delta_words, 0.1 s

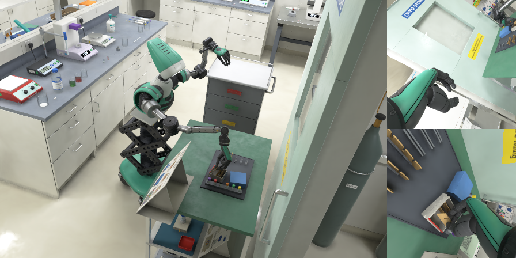R 262 1312 1457, -56 76 -33, 80 39 -46, 0, tips 15 41 124, 24 53 125, 6 54 125, -11 43 56, -22 42 51. L 332 1004 2236, 57 80 -18, -43 48 76, 20, tips 15 -29 124, 24 -65 125, 7 -64 125, -10 -40 67, -22 -39 60. Base. Camera 1386, 5 58 81, 100 -9 0

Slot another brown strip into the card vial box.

R down 3 away 2 ccw 1 tipright 1 open 1t501509497i499495498m500495498r500500500l501499501 L right 0 close 1t500499500i500500500m500500500r499500500l500500500
